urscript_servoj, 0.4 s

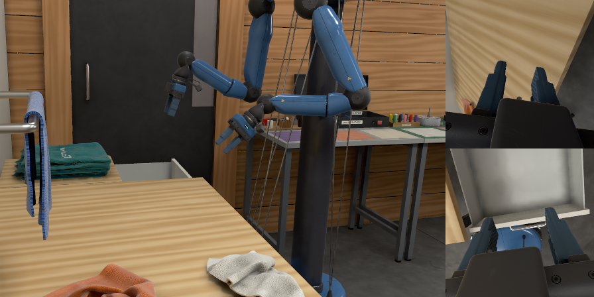R joints 1 -1 122 0 -103 -1, 468 -219 1032, 30 0 -95, 0 -100 0, 60. L joints -30 -37 125 -29 -49 -49, 355 153 967, 73 0 -68, -68 0 -73, 34. Torso joints 816. Base. Camera 949 1849 1384, -32 -92 -23, -95 32 4
servoj([0.0106, -0.0241, 2.1231, 0.0009, -1.7976, -0.0135]) # right
rq_move(91) # right
servoj([-0.5181, -0.6436, 2.1774, -0.5040, -0.8488, -0.8529]) # left
rq_move(163) # left
set_torso([0.816])
set_base([0.000, 0.000, 0.0000])

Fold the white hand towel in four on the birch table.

servoj([0.0168, -0.0245, 2.1227, 0.0046, -1.7967, -0.0179]) # right
servoj([-0.5299, -0.6413, 2.1776, -0.5128, -0.8575, -0.8411]) # left
set_base([0.005, 0.082, -0.0001])
